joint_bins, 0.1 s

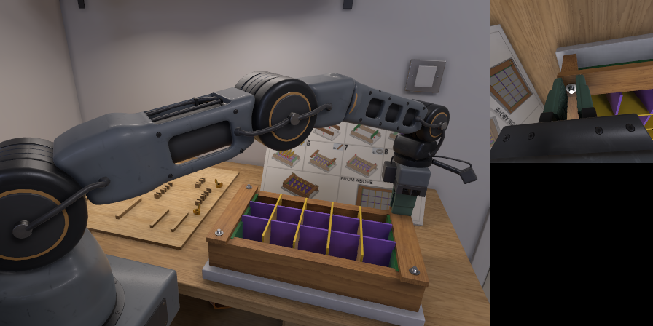R joints 46 71 35 0 74 43, 508 -459 108, 0 0 -100, -100 -3 0, 16. Torso joints 578. Base. Camera -173 -314 463, 88 26 -39, 29 -96 1

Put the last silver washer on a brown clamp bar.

128 128 128 128 128 128 67 128 128 128 128
